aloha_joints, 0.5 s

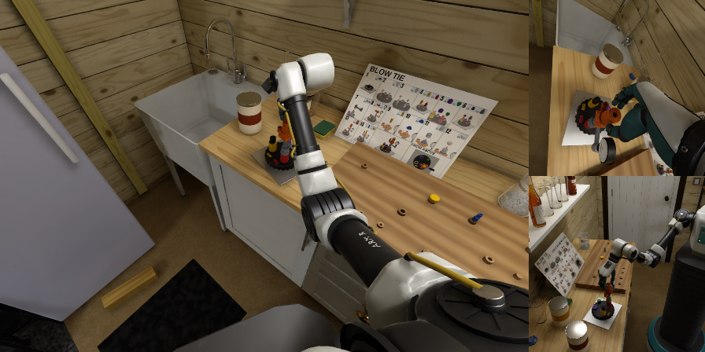R joints 46 11 86 7 -95 4, 613 -320 1119, 0 -1 -100, 99 -12 0, 39, tips 15 20 124, 24 74 126, 6 74 126, -10 41 65, -22 40 59. Torso joints 447. Base. Head -21 48. Camera 66 -32 1548, 62 -24 -75, -36 -93 0
[0.798, 0.197, 1.496, 0.117, -1.651, 0.069, 0.41, 0.015, 0.020, 0.124, 0.024, 0.074, 0.126, 0.006, 0.074, 0.126, -0.010, 0.041, 0.065, -0.022, 0.040, 0.059, 0.447, 0.000, 0.000, 0.000, -0.367, 0.839]

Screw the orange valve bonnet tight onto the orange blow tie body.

[1.014, 0.361, 1.132, 0.804, -1.795, -0.866, 0.29, 0.015, 0.025, 0.124, 0.024, 0.067, 0.126, 0.006, 0.067, 0.126, -0.010, 0.040, 0.066, -0.022, 0.040, 0.059, 0.447, 0.000, 0.000, 0.000, -0.367, 0.839]
